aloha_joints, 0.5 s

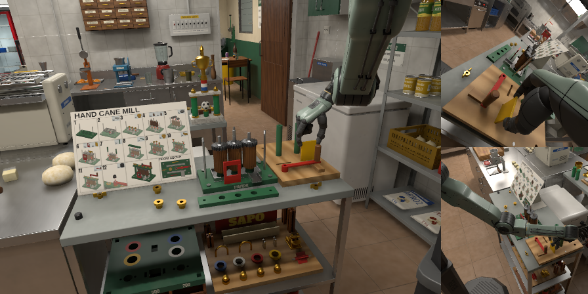R joints 59 42 48 34 -105 -116, 462 -438 78, 5 -2 -100, 49 87 0, 34, tips 19 19 148, 19 93 150, 8 52 82, -13 49 73. Torso joints 834. Camera -122 492 515, 71 -59 -39, -66 -75 -5
[1.033, 0.728, 0.840, 0.602, -1.836, -2.030, 0.29, 0.019, 0.019, 0.148, 0.019, 0.093, 0.150, 0.008, 0.052, 0.082, -0.013, 0.049, 0.073, 0.834]

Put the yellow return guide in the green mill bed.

[0.994, 0.720, 1.014, 0.641, -1.948, -1.896, 0.16, 0.021, 0.038, 0.145, 0.021, 0.074, 0.147, 0.008, 0.053, 0.076, -0.013, 0.051, 0.068, 0.834]
